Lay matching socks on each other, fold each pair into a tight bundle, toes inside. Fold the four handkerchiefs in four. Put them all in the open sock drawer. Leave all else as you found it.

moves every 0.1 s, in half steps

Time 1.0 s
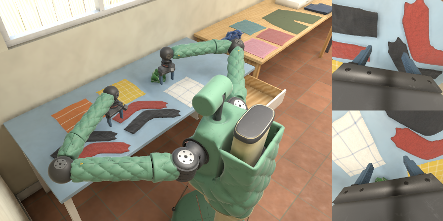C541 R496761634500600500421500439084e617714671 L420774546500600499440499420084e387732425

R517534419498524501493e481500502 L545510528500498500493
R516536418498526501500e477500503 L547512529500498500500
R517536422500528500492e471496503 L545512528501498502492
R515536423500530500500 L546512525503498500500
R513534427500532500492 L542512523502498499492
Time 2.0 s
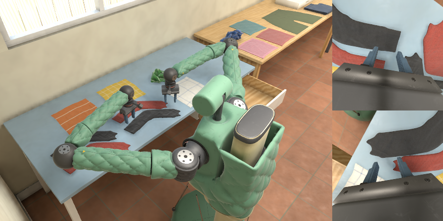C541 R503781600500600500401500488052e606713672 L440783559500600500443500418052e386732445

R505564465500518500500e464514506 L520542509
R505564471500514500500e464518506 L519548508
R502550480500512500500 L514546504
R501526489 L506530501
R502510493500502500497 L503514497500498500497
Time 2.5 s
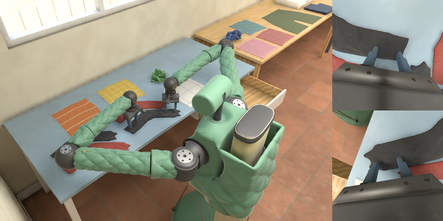C541 R503794595500600500400500498052e599716673 L443794561500600500444500417052e385738448

R502500496501500502497 L500498497500498500497
L502496499500500500500
R500496497500500500500
hold
hold
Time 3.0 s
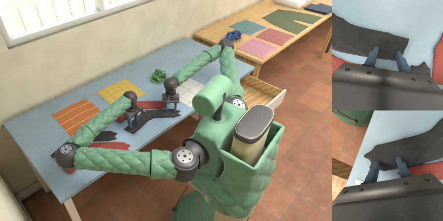C541 R503794595500600500400500498049e599716673 L443794561500600500444500417049e385738449

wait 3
R500496497 L501496494
L501494494
R502496496
hold
R500496497
hold
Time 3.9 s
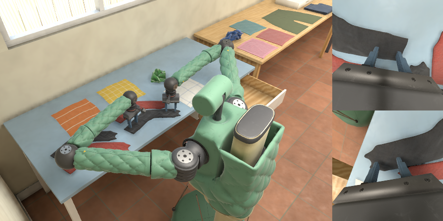C541 R503793595500600500400500498049e599716673 L443793560500600500444500417049e385738448

R500502497 L500504497
R500512497 L500512497
R500518497 L502518499
R502518499 L502518499
R502512499 L500512497
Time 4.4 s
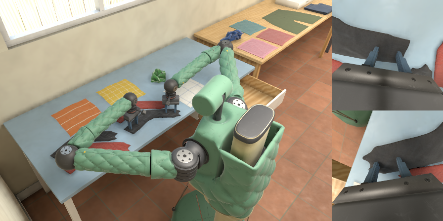C541 R503797595500600500400500498049e599718673 L443797560500600500444500417049e385740449

R500506497 L500508497
R500502497 L500504497
R500502497 L500502497
R500502497 L500502497
R500502497 L502502499
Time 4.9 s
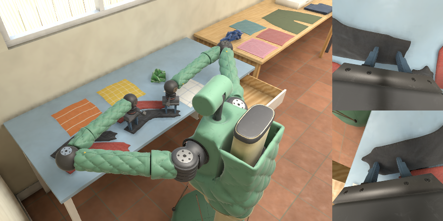C541 R503799595500600500400500498049e598719674 L443799560500600500444500417049e385741448

R502502499 L502504499
R502502499
L500502497
R499500498
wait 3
R500500497
hold
R500502497 L500502497
R500502497500500500495 L500502497500500500495
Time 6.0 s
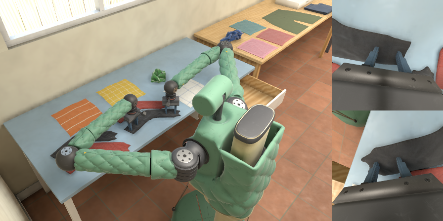C541 R503799595500600500400500498049e598720674 L443799560500600500444500417049e385741448

hold
R500502497500500500494 L502502499500500500494
hold
R502502499500500500495 L500504497500500500495
L500502497
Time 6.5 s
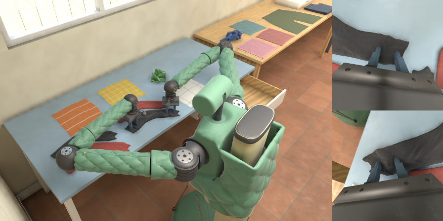C541 R503799595500600500400500498039e598720674 L443799560500600500444500417039e385741449

R502500499500500500497 L500502497500500500497
R500502497500500500490 L500502497500500500490
R500502497500500500496 L500502497500500500496
hold
R502502499500500500497 L500502497500500500497
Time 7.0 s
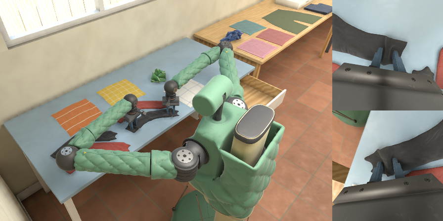C541 R503799595500600500400500498031e598720674 L443799560500600500444500417031e385741449

hold
hold
hold
R500502497502500499494 L500502497500500500494
hold
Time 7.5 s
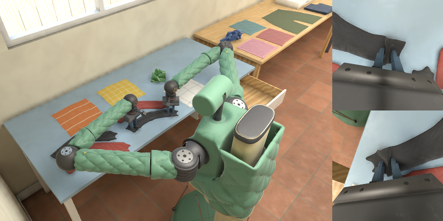C541 R503799595500600500400500498021e598720674 L443799560500600500444500417020e385741449

R500502497500500500492 L500504497500500500492
hold
R502500499500500500487 L500502497500500500487
R502502499
L500502497
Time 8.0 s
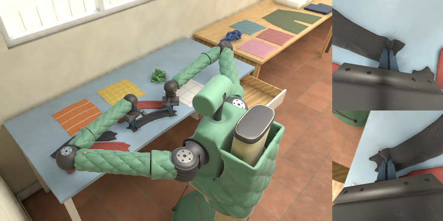C541 R503799595500600500400500498003e598720674 L443799560500600500444500417003e385741449

hold
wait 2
R497490500 L508492507
R493478501 L514478517
R482456499 L516456523
R472436497 L514434520
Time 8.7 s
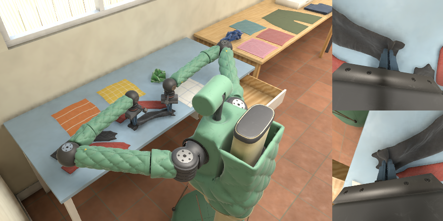C541 R500794595500600500400500498003e597718673 L446794564500600500444500417003e385739453

R467424494e467462488 L503424507
R466422489e467456488 L490422498
R466424484 L476426489
R465426482 L466428484
R461432480 L458432477
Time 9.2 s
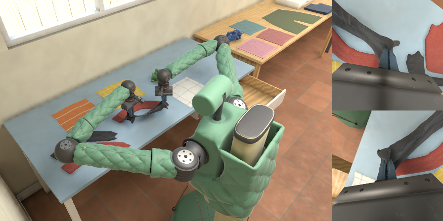C541 R491775593500600500400500498003e590707670 L441775563500600500444500417003e386731451

R456440477e446464484 L451440475e505478458
R446450471 L443450471
R438462468 L435462467
R432472467 L431472466
R430478467e414482477 L427478467
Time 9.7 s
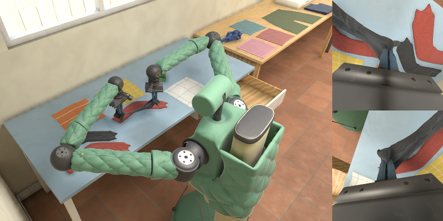C541 R476764586500600500400500498003e575699666 L425765556500600500444500417003e387727438

R428482465e415480474 L428482465
R428484465 L428482465501500502500
R428486465501500502500 L427486464
R430488467 L428488465
R428488468e420494467 L427488467e505506465
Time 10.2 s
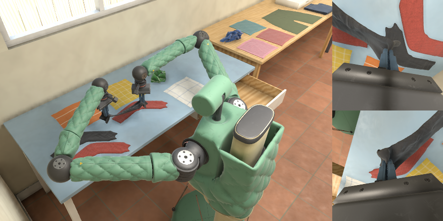C541 R459761578500600501400500498003e554694659 L407762548500600500444500417003e388729425

R431490468e424496466 L428488468
R430490467e423498465 L428488468
R430494467e423504465 L430494467
R428496468e424506463 L430496467
R428498468e425510461 L428498465
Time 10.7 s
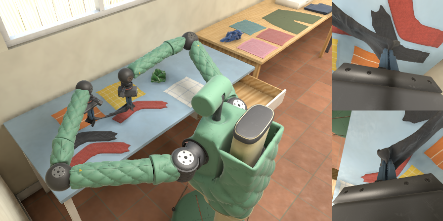C541 R437760569500600501400500498003e536692650 L386760538500600500444500417003e390729415

R428498468e426510459 L428498468
R431500468 L430498467
R430500467 L427498467
R430502467 L430502467
R431504468 L431502468
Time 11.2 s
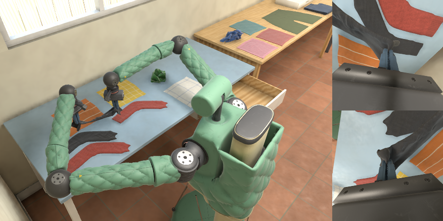C541 R418761560500600501400500498003e519693639 L367761530501600500444501417003e391732409

R431506468e431518450 L430502467e499506493
R430506467e430518446 L428504468e501506494
R430506467e429522444 L428506468e499508498
R428508468e430528446 L430508467e498510501
R431510468e434528443 L431508468
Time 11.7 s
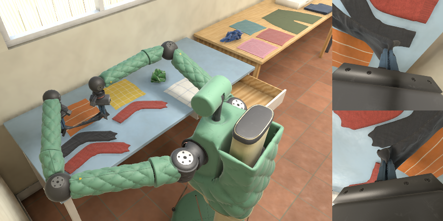C541 R399764552500600500400500498003e503696627 L347764521501600500444500417003e392733405

R444510476 L443508474
R462506482 L461506480
R484500493 L482500491
R497496497
hold
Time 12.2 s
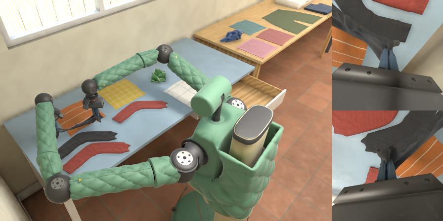C541 R392765549500600501400500498003e497698620 L340765518500600500444500417003e392734405

hold
hold
hold
R504498502
L504496502
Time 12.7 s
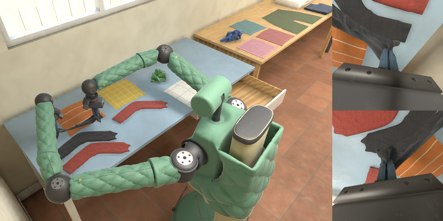C541 R392765549500600501400500498003e497698620 L340765518500600500444500417003e392734405

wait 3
L503496500
hold
R504500502 L504498502
R503506503 L503504503
R501514502 L502514506
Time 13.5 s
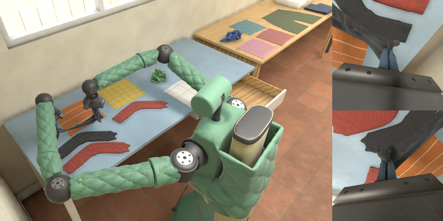C541 R392766549500600501400500498003e497699621 L340766518500600500444500417003e392734405

R500524503 L503522507
R500530503 L503528507
R501532504 L502530506
R503532503 L504532505
R501532502 L505532503e496514508
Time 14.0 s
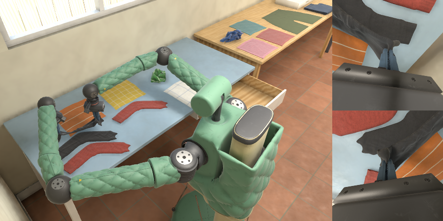C541 R391774550500600501400500498003e495703621 L340774520500600500444500417003e391738406

R503532500 L504532502e496512508
R506530495 L505530496e498512504
R511528491 L507528489
R516524485 L511522481
R521520481 L511520476
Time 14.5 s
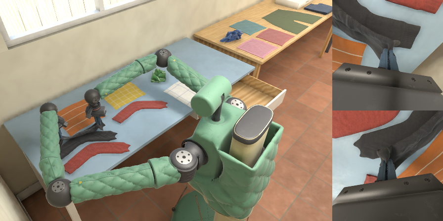C541 R392782549500600501400500498003e494707622 L340782519500600500444500417003e392740402

R521520478 L513518474
R522520480e487512490 L513518474
R521522481 L512518477
R519520482 L510520477
R517524483 L511524478
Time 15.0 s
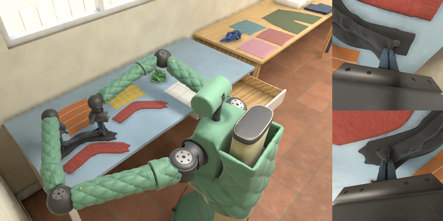C541 R397789543500600501400500498003e494707622 L343788512500600500444500417003e394742396

R512524486 L512526483
R504528489 L514528492
R498528491 L513526500
R495522494 L511520504
R496512495 L509512505
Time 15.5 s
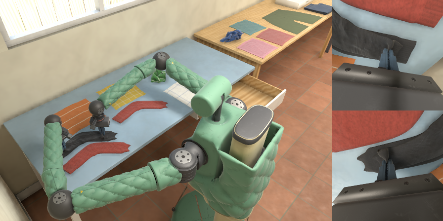C541 R397796540500600501400500498003e491711621 L345796510500600500444500417003e395745393

R499504498
hold
hold
hold
R506496501500500500510 L499496498500500500510
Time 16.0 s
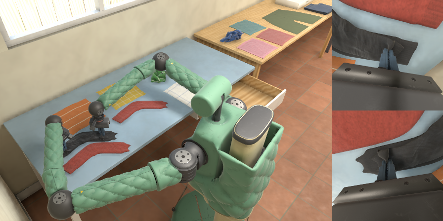C541 R397797540500600501400500498003e491712620 L346797510500600500444500417003e395745393

R508496501500500500511 L499496496500500500511
R511496501 L498496494
R513496500500500500507 L499496493500500500518
R513496500 L498496494
R510496500500500500508 L498496494500500500508
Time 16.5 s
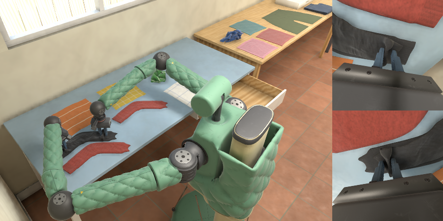C541 R399797540500600501400500498029e492711621 L345797509500600500444500417029e396745392

R508498501 L497496493
R511498501500500500507 L498496494500500500507
R511496501 L498496494
R511496501500500500507 L499494493500500500507
R511496501 L499494493
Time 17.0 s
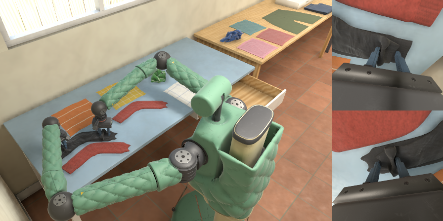C541 R401797540500600501400500498043e493711622 L344797507501600500444501417043e396746391

R511496501500500500507 L498496494501500502507
R510496500 L498496494
R510496500 L498496494
hold
L502496499
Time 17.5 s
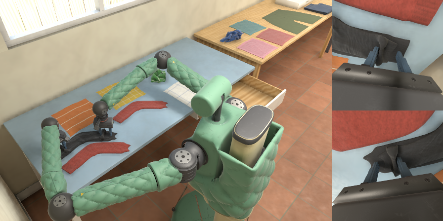C541 R403797540500600501400500498050e494710623 L343797505500600501444501417050e397746390

hold
hold
hold
hold
L503494500
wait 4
R503484500 L503482500e496492511
R504468499 L504468499
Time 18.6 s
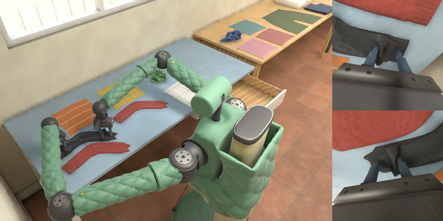C541 R403795540500600501400500498050e494710623 L342795505500600501444501417050e397745390

R512454490 L512454490498500501500
R524452478e500476490 L523452481
R538462464 L535460470
R546472455 L541472462
R551484451 L547482457
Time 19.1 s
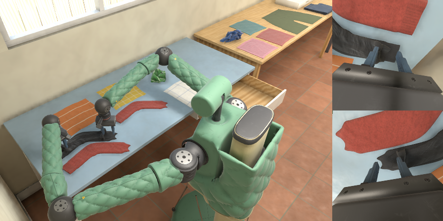C541 R410786532500600501400500498050e495703622 L350786498500600500444500417050e400742384

R551490451 L547488457
R551500451 L549498458
R549510453 L545510461
R548520454e483506483 L544520459
R544526459e483508483 L541526462
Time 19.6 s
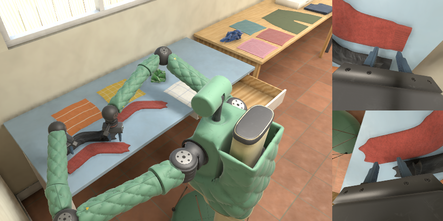C541 R422789520500600501400500498050e494701619 L361789488499600500444500417050e407744371

R535526467 L533526471
R525522477 L523520481
R515510490 L514508492
R507502497
hold
L503496500
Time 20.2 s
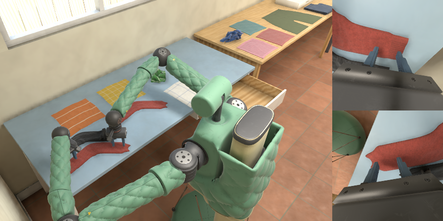C541 R427793516500600501400500498050e492702617 L365793484500600500444500417050e410745366

R503498500500500500495 L503500500500500500495
R503508500 L503510500
R503520500500500500490 L503520500500500500490
R503528500 L503526500
R503526500 L503524500
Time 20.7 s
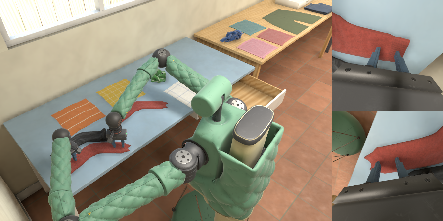C541 R427797516501600501400501498040e491704617 L365797484500600500444500417040e411746366

R503516500 L503514500
hold
hold
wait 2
R503500500 L501498502
L503500500
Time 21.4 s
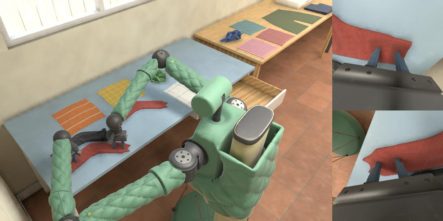C541 R427799516500600501400500498040e491705617 L365799484500600500444500417040e411747366

R503502500 L503502500
L502504499
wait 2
L503502500
R501504502500500500492 L503502500500500500492
R498502501 L504502502
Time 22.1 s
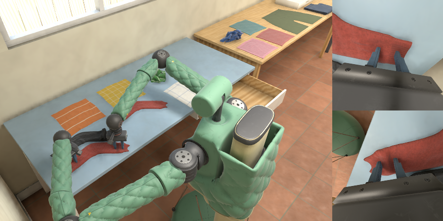C541 R426799516500600501400500498032e491705617 L365799484500600500444500417040e411747366

R498502501500500500494 L505502503500500500490
R496502501 L506502508500500500490
R496502501500500500494 L506502508500500500490
R493502501 L508502507
R494502499500500500494 L508502507500500500495
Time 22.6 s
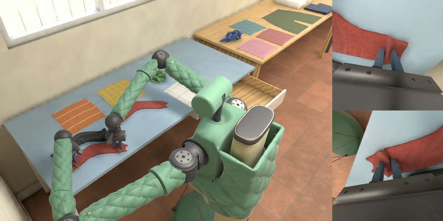C541 R425799516500600500400500498021e490706617 L365799485499600500444500417020e410747367

R494502499 L508500507
R494502499500500500493 L508502507500500500492
R492502499500500500493 L509502511500500500492
R490502500500500500495 L510500512
R493502501
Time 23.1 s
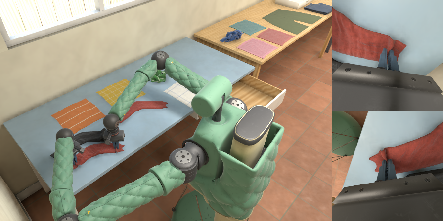C541 R422799516501600501400501498003e490707616 L367799488499600500444500417006e409747368

L505502503502500499495
hold
hold
hold
R500488500 L503486500
R500468500 L503466500499500498500
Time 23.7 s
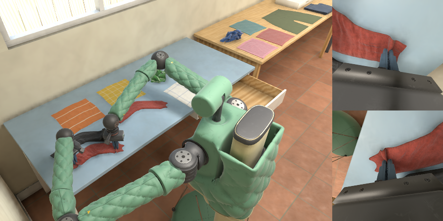C541 R422799516501600501400501498003e489706616 L367799488500600501444500417003e409747368

R500442500498500501500 L503440500
R503424500 L506422501
R508418509 L510416510498500501500
R511420520e522468511 L512418521
R515428534 L515428534
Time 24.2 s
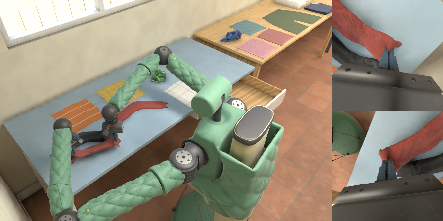C541 R423782517500600500400500498003e495698618 L368781490500600500444500417003e407744371

R518434542500500500500 L517434543
R524444552 L523444554e471482549
R527454563 L527454563e468482556
R531470570 L530468569e468486559
R531478573 L532478572e467490565
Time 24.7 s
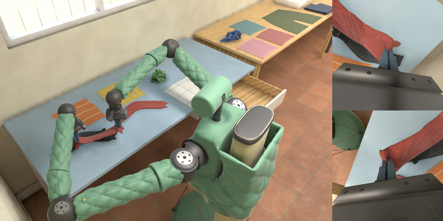C541 R428769531499600500400499498003e507693629 L374769504500600499444499417003e400739383

R533484573 L533484573e469490566
R533488573 L532488575
R532490575 L532488575
R532490575 L532488575
R533490576e554510544 L535490575
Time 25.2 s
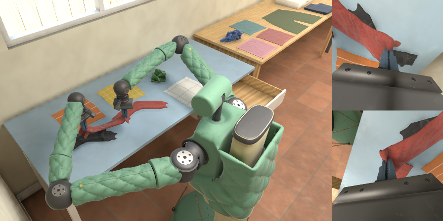C541 R436766551500600500400500498003e522694642 L381766523500600499444499417003e393736400

R533492576e554510541 L535492575
R533492576e554514541 L535492575
R533496573e551520541 L532494575
R532496575e554518539 L533496576502500499500
R531496573 L532498575
